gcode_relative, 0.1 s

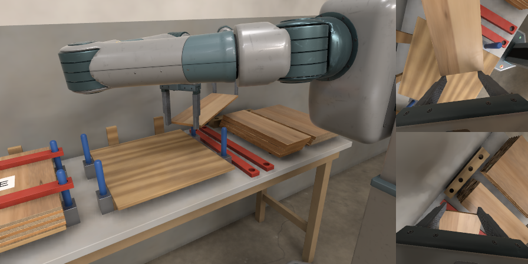R 715 -55 190, 2 -4 -100, -83 -56 0, 96. L 480 297 188, -4 2 -100, -83 -56 2, 97. Base. Camera -303 685 524, 80 -46 -39, -51 -86 -2

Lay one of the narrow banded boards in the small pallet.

T1 G91 G1 X-3.9 Y12.1 Z-0.3 A0.0 B0.1 C-2.8 S95.5
T2 G91 G1 X13.1 Y20.6 Z-0.4 A-0.1 B0.0 C-2.6 S96.4
